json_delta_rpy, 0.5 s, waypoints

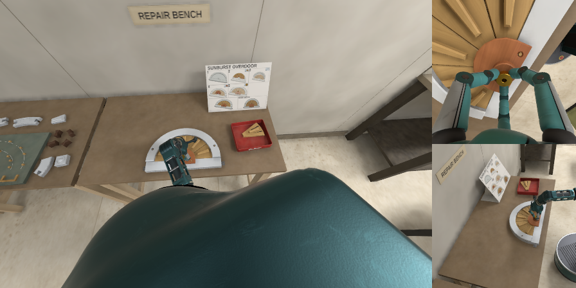R 498 -119 908, 0 0 -100, -75 66 0, 22, tips 0 -19 150, 17 10 151, -18 10 151. Base. Head -37 61. Camera 85 -41 1720, 39 -30 -87, -60 -80 0

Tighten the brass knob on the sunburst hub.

{"arm": {"position": {"x": -0.8, "y": 0.6, "z": 3.1}, "rotation": {"roll": 0.4, "pitch": 0.3, "yaw": -49.8}, "grip": 0.22, "thumb": {"thumb_x": 0.0, "thumb_y": 34.7, "thumb_z": -23.8}, "index": {"index_x": -40.9, "index_y": -23.9, "index_z": -38.9}, "middle": {"middle_x": 42.9, "middle_y": -25.0, "middle_z": -41.9}}, "base": {"forward": -0.5, "left": 0.0, "turn_left": 0.0}}
